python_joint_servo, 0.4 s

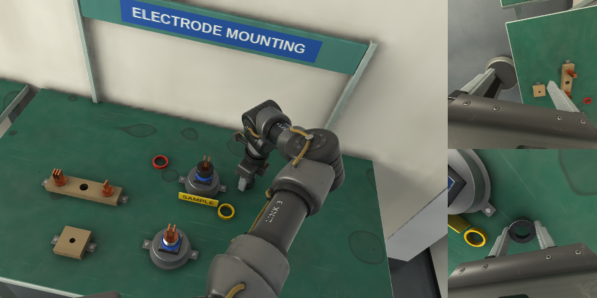R joints 93 50 -124 67 -62 14 -111, 550 -537 33, 0 0 -100, 64 -76 0, 49. L joints 125 29 -116 118 -69 23 -138, 465 208 261, 0 0 -100, 71 -71 0, 110. Torso joints 754. Camera -1 -209 903, 60 -25 -76, -23 -96 14
right.servo_j([1.630, 0.878, -2.162, 1.171, -1.075, 0.240, -1.929])
right.gripper.move(0.049)
left.servo_j([2.181, 0.509, -2.017, 2.066, -1.204, 0.402, -2.416])
left.gripper.move(0.110)
torso.move(0.754)

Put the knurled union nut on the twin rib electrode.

right.servo_j([1.792, 0.968, -2.106, 1.515, -1.224, 0.143, -1.796])
right.gripper.move(0.039)
